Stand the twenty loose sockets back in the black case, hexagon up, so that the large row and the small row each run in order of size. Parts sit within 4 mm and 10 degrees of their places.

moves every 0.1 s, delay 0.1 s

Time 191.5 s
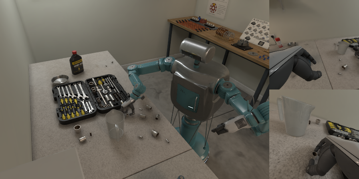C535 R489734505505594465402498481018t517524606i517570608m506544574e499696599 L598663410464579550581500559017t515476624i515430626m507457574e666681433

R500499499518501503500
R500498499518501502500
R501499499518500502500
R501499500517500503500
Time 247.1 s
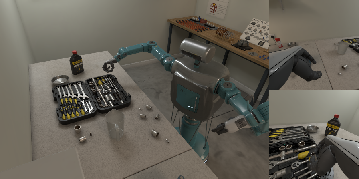C535 R439708619477580445408499538003t518533606i519558608m506544568e541669666 L598663410464579550581500559017t515476624i515430626m507457574e666681433

R480519548487510507500e504510503
R481522548488509508500
R483526546489509508500
R486528540491508507500
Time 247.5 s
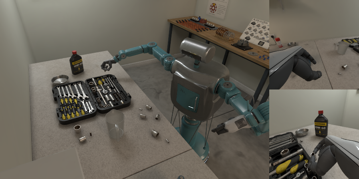C535 R431717639461566436413498550003t518533606i519558608m506544568e541674667 L598663410464579550581500559017t515476624i515430626m507457574e667681433

R490527529493505505500
R494525518496503503500
R496521511498502502500
R497517507499502501500t499501499
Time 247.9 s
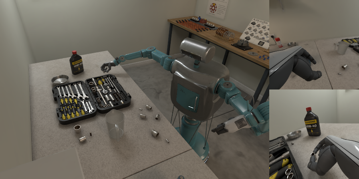C535 R427727648454559433417497555003t518533606i519558608m506544568e540685666 L598663410464579550581500559017t515476624i515430626m507457574e666681433

R498514505
R499511503
R499508502500501500500
R500506501
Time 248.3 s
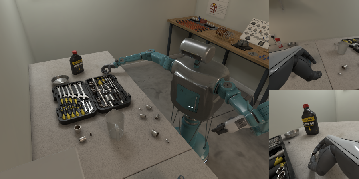C535 R427732650453558434417497556003t517533606i519558608m506544568e539689665 L598663410464579550581500559017t515476624i515430626m507457574e666681433

R500504501
R500503502
hold
hold
